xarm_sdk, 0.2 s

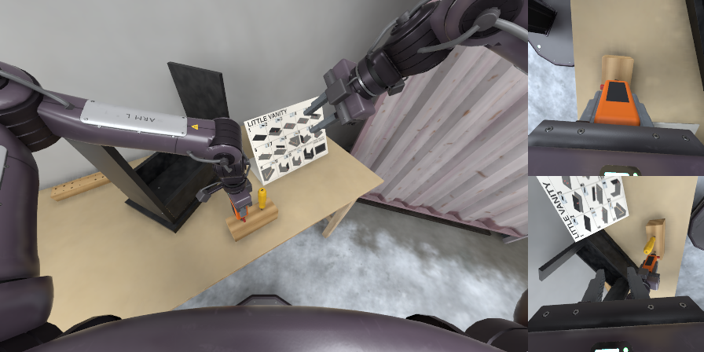R 506 -118 1193, 32 50 -80, -83 -27 -49, 36. L 424 79 923, 0 0 -100, 86 50 0, 42. Base. Head 0 50. Camera 134 -1 1431, 64 0 -77, 0 -100 0
right.set_servo_cartesian([506.1, -118.1, 1193.2, -148.4, 19.2, -60.3])
right.set_gripper_position(277)
left.set_servo_cartesian([424.0, 78.9, 923.3, 179.9, 0.1, 120.3])
left.set_gripper_position(323)
base.move(0.0, 0.0, 0.0)
head.move(-0.1, 49.9)

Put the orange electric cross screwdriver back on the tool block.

right.set_servo_cartesian([505.8, -118.1, 1193.3, -148.4, 19.1, -60.3])
left.set_servo_cartesian([424.3, 78.8, 921.8, 179.9, 0.1, 120.3])
left.set_gripper_position(540)
